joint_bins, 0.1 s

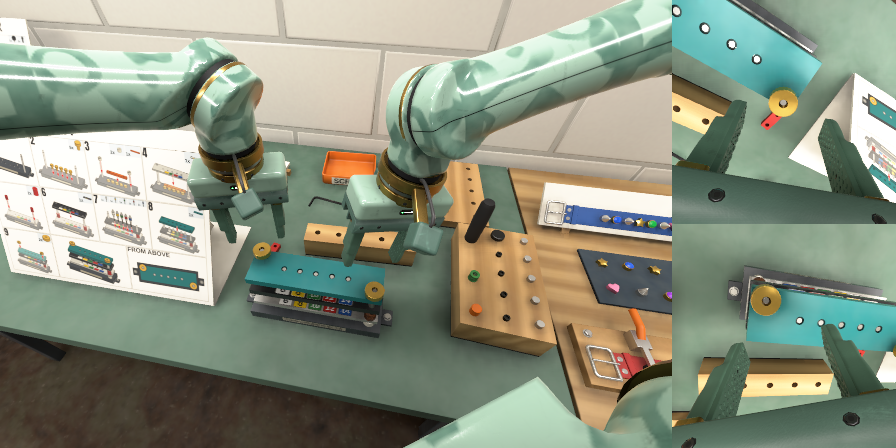R joints 127 52 -121 136 118 -72 106, 347 -171 179, 5 19 -98, 15 97 20, 60. L joints 113 3 -109 85 -97 88 -143, 454 -33 172, 0 1 -100, 24 97 0, 60. Torso joints 350. Base. Head -22 49. Camera 134 -30 524, 61 -25 -75, -38 -93 0

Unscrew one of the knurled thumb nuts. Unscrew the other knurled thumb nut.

130 117 126 129 132 124 138 138 128 128 128 128 128 128 128 139 128 128 128 128 128 128
